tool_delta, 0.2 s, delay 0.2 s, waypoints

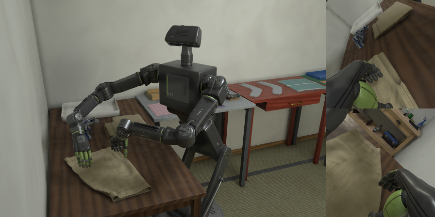R -394 812 1335, 0 100 -1, 46 -1 -89, 63, tips 15 8 124, 21 86 125, 4 86 125, -13 86 122, -28 89 109. L -226 816 1429, 0 100 1, 46 1 -89, 63, tips 15 -8 124, 21 -86 125, 4 -86 125, -13 -87 122, -28 -89 109. Base. Camera 899, 0 37 93, 100 1 0

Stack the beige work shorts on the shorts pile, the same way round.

R499500514500500500499t500500500i500500500m500500500l500499500 L498501513500500499501t500500500i500501500m500500500r500500500l500499500 B500500500
